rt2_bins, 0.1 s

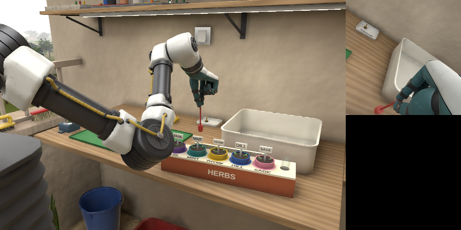R 506 -464 229, 7 -3 -100, 92 -39 8, 0, tips 15 37 125, 16 52 126, 7 43 68, -10 41 61, -21 40 55. Base. Camera -373 -646 479, 90 29 -31, 30 -95 -1

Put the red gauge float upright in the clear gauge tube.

0 125 116 130 129 128 116 255 128 128 128 128 128 128 128 128 128 128 128 128 128 128 128 128 128 128
